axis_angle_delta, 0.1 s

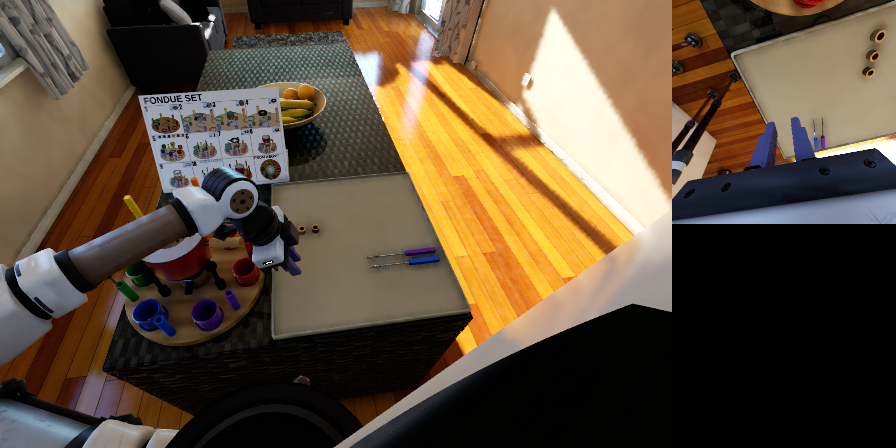R 579 -137 915, -10 -31 -95, 92 -40 3, 21. Base. Camera 237 -39 1438, 57 -33 -76, -50 -87 0

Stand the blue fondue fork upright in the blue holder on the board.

position: -0.6 -4.6 -2.1; rotation: 0.92 -0.40 0.00 9.1
base: 0.0 0.0 0.0
